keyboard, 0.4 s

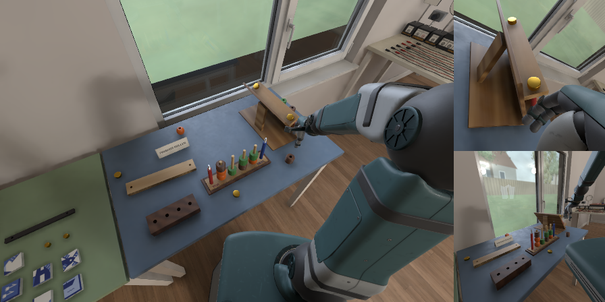R 279 577 479, -1 100 0, 24 0 97, 52, tips 15 13 124, 24 80 125, 7 80 125. Base. Camera 1530, 0 81 59, 100 0 0

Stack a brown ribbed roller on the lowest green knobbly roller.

> d6 f76 w2 e1
